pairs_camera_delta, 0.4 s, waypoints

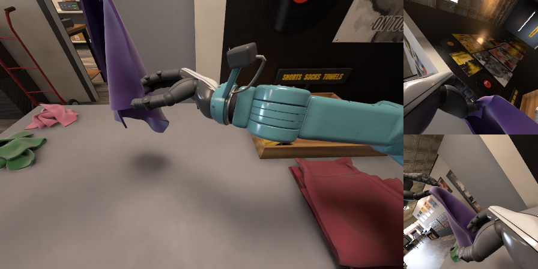R -105 -73 281, -98 19 0, -14 -67 73, 47, tips 15 16 125, 21 78 125, 4 78 125. L -161 -229 216, 57 13 81, -48 86 20, 2, tips 15 -37 124, 21 -54 127, 4 -54 126. Base. Head 0 43. Camera 1281, 0 -73 -68

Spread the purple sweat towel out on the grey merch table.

R: position x=-18 y=+3 z=+0 grip=+1 thumb thumb_x=+0 thumb_y=+0 thumb_z=+0 index index_x=+0 index_y=+0 index_z=+0 middle middle_x=+0 middle_y=-1 middle_z=+0 | L: position x=+0 y=+0 z=+0 rotation rx=+0.0 ry=+0.0 rz=+0.0 grip=-2 thumb thumb_x=+4 thumb_y=-33 thumb_z=-16 index index_x=-2 index_y=+25 index_z=-13 middle middle_x=+1 middle_y=+11 middle_z=-6
